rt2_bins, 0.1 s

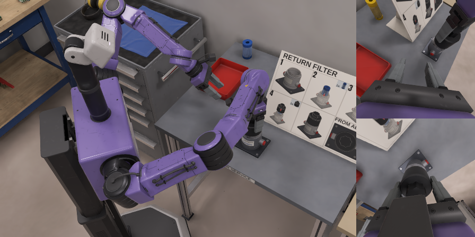R 567 -23 140, -1 0 -100, 12 -99 -1, 76. L 490 143 173, 56 -30 -77, -48 -88 0, 52. Base. Camera 183 -886 1269, 8 65 -75, 96 -26 -11

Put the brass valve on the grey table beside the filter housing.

0 128 128 134 128 128 128 74 128 128 128 128 128 128 114 128 128 128
